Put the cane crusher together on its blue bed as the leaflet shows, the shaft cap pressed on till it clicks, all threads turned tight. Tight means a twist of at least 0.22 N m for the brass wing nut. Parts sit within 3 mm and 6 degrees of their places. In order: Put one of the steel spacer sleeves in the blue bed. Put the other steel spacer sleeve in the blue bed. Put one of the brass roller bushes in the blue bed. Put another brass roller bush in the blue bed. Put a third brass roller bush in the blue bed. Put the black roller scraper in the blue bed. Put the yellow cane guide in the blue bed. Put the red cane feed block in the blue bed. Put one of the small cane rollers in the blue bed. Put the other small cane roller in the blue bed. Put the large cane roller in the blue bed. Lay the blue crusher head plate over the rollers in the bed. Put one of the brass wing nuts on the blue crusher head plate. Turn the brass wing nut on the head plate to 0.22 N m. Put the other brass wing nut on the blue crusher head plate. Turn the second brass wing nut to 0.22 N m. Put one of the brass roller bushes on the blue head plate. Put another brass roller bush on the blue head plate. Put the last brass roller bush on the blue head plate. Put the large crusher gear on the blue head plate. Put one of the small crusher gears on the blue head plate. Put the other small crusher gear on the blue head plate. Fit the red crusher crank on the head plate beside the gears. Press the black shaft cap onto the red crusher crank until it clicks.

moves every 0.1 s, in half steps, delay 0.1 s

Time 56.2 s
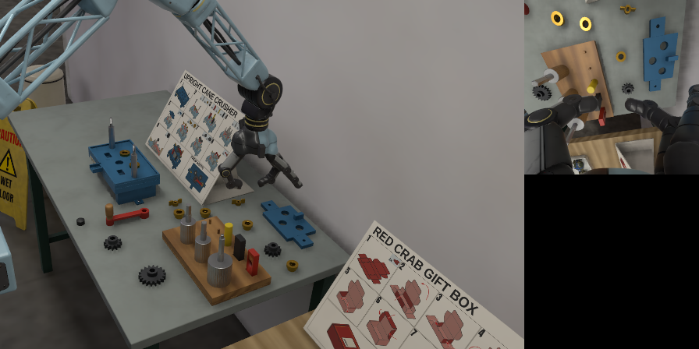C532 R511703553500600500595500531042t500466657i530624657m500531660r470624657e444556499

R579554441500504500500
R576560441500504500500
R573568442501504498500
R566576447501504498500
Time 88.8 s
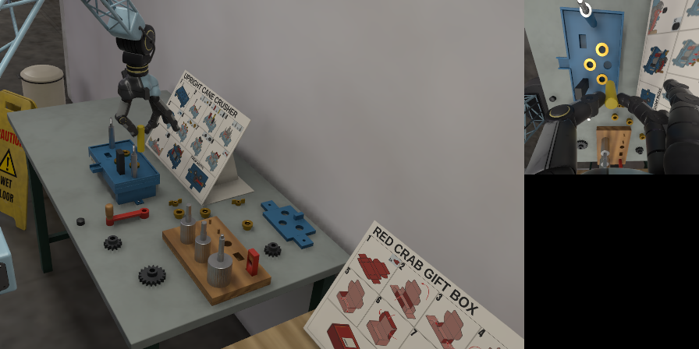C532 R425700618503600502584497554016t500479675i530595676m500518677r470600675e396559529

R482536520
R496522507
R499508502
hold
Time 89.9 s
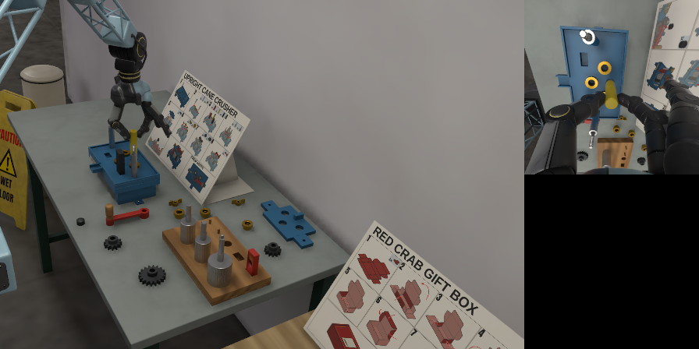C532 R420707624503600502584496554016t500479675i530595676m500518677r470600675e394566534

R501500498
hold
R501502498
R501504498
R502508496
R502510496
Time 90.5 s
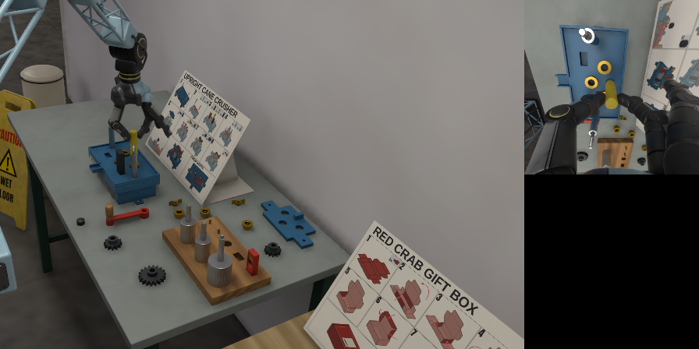C532 R420708623503600502584496554016t500479675i530595676m500518677r470600675e394566534

R501510498
R500510500
R500510500
R500510500
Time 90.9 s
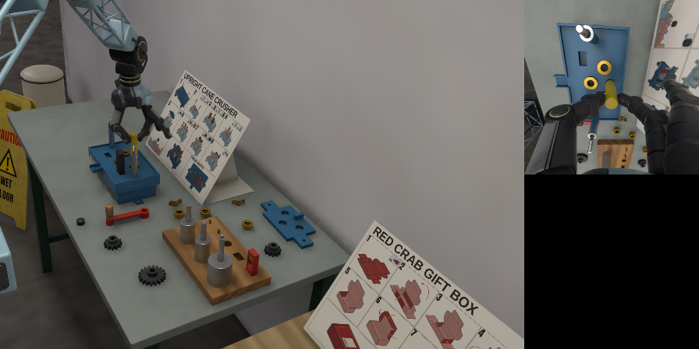C532 R420710623503600502584497554016t500479675i530595676m500518677r470600675e394567534

R500508500
R500508500
R500508500
R500510500
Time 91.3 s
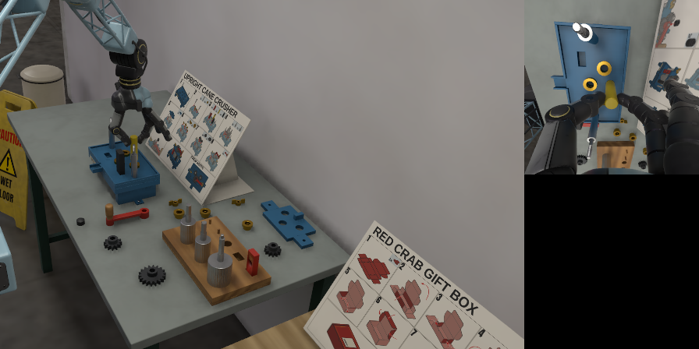C532 R420712623503600502584496554016t500479675i530595676m500518677r470600675e394569535

R500510500
R501510498
R501508498
hold
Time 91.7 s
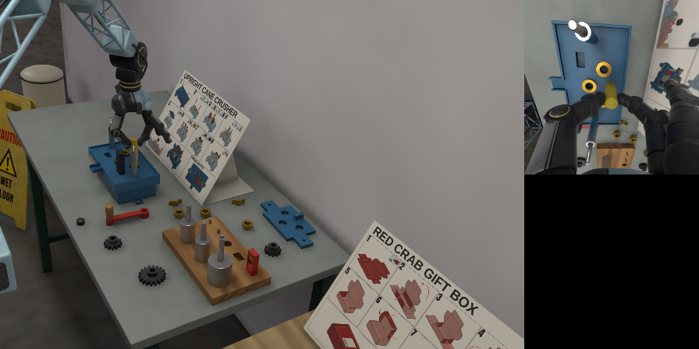C532 R420714623503600502584496554016t500479675i530595676m500518677r470600675e395570536

R500500500
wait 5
R501498498t500514495m500478491
Rt500506498m500490497
Rt500499500m500499500
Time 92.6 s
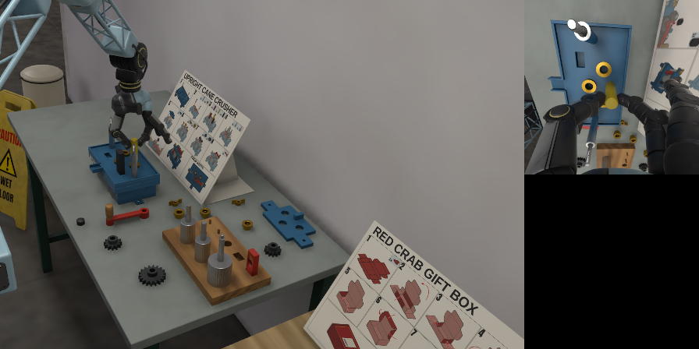C532 R420714623503600502584496554016t500479675i530595676m500518677r470600675e395570536

R500500500m500501500
hold
R498498499t500499500
Rt500498500m500501500
R500494500t500494500i500505497m500506500r500505497
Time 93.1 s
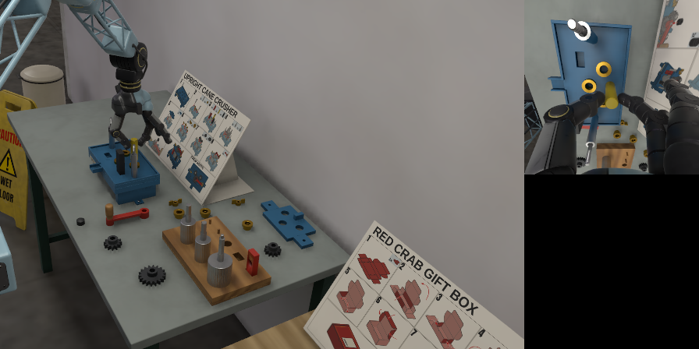C532 R420714623503600502584496554020t500477675i530595676m500520678r470600675e395570536

R500480500t500491500i500516491m500510500r500514491
R501460498t500494500i500522486m500507500r500519487
R502428496i500518488r500518487
R509408491i500514489r500512490
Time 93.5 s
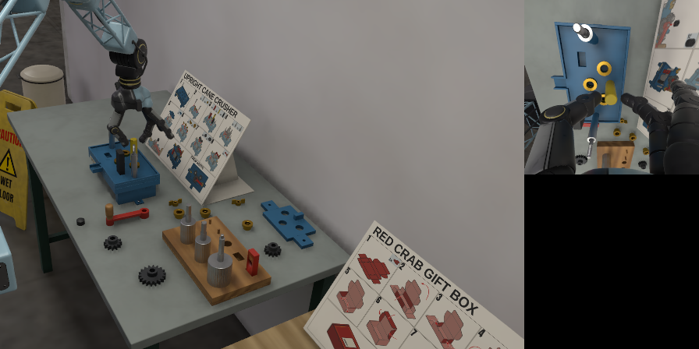C532 R420710623503600502584496554035t500470675i530608669m500528678r470611668e394567535

R530420466i500509493r500507494
R554450439i500507495r500504497
R571476421r500503498
R573488417
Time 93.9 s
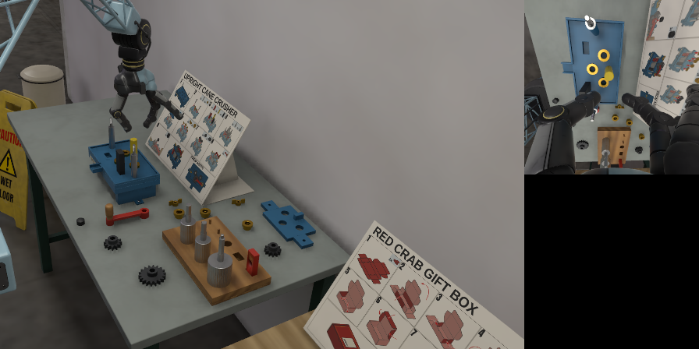C532 R426695617503600503584496554036t500469675i530623658m500528678r470623658e396556526

R571494416
R573498417
R573502417
R573504417
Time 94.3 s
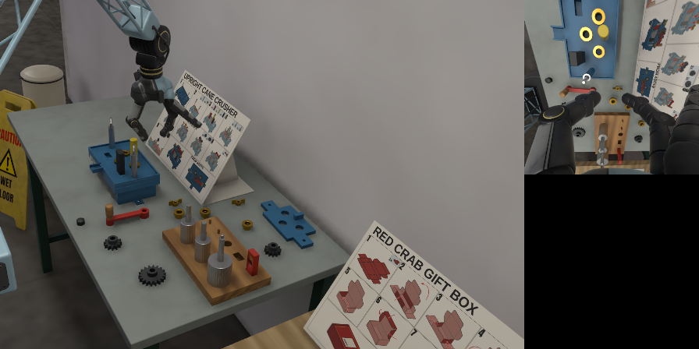C532 R441694600503600503584496554036t500469675i530625657m500528678r470625657e404548518

R572506416498500499500
R573506417
R572508419
R572510419
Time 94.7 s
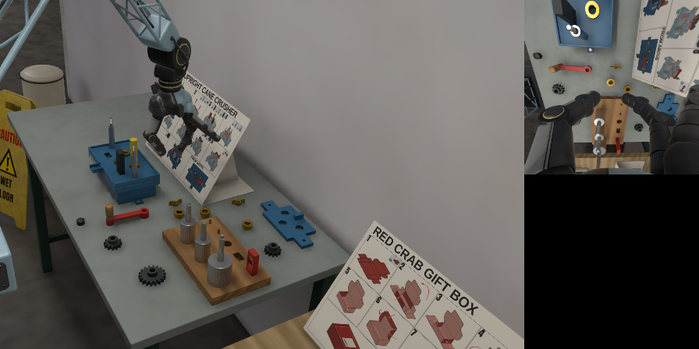C532 R456695583503600503584496554036t500469675i530625657m500528678r470625657e413544510

R572512416
R571512416
R571514416
R572516419
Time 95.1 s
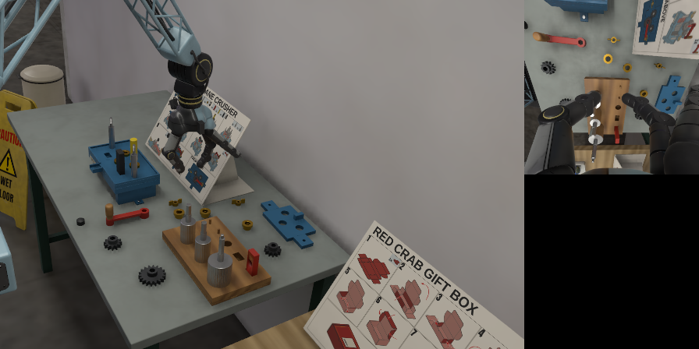C532 R471697566503600503584496554036t500469675i530625657m500528678r470625657e422542502

R572518419
R572518419
R571520416
R571522418
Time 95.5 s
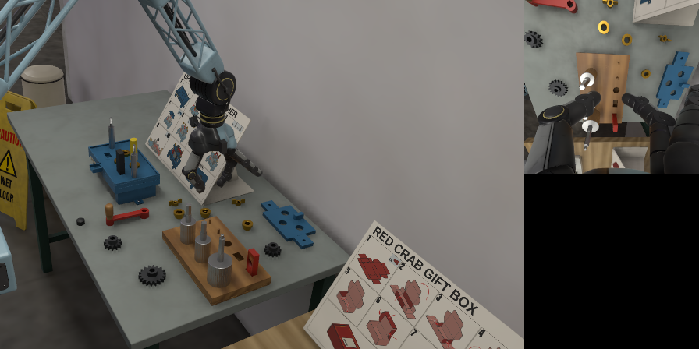C532 R486701550503600502584496554036t500469675i530625657m500528678r470625657e432542495

R571526421
R571528421
R570532420
R566536422498500499500
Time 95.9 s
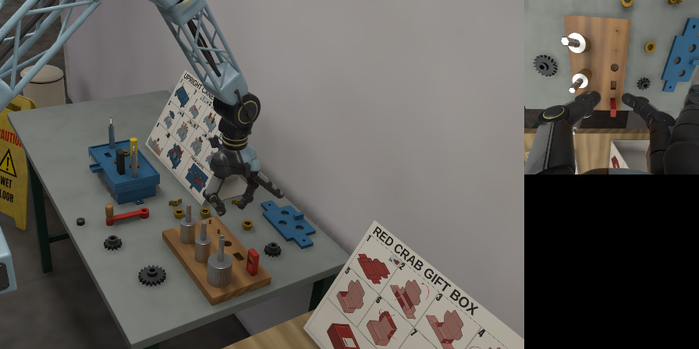C532 R500706533503600502584496554036t500469675i530625657m500528678r470625657e443545487

R558542432
R548542446
R531540465
R518532480
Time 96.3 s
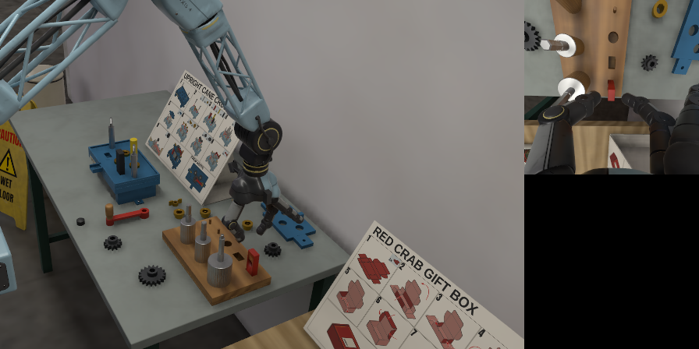C532 R512714519503600502584497554036t500469675i530625657m500528678r470625657e454551481

R507520492
R501506498
hold
hold
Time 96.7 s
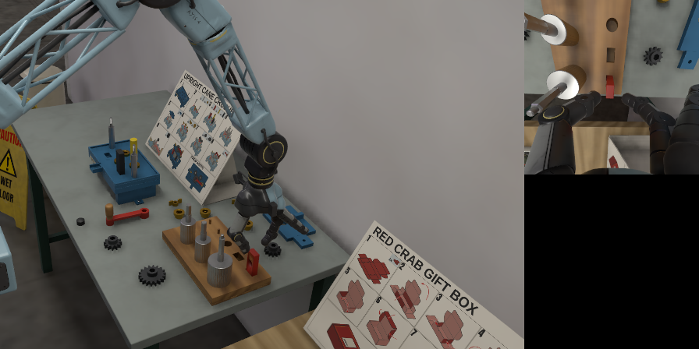C532 R515719517503600502584496554036t500469675i530625657m500528678r470625657e457554481

hold
hold
R500518500t500503500m500497500
R499538502t500502500m500497499
